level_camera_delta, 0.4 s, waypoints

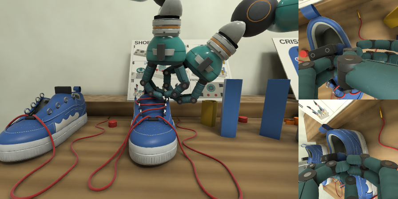R 58 52 359, -61 71 35, 72 68 -13, 0, tips 0 -7 129, 12 5 130, -12 6 130. L 38 55 340, 1 96 27, 93 9 -35, 0, tips 0 9 129, 12 -8 130, -12 -8 130. Base. Head 0 10. Camera 157, 0 17 98, 100 0 0

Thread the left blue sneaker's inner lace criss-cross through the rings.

R500500500t500501500i500500501m500500499 L496494496501501500511t500507501i500493501m500495500 B500500500 E501500
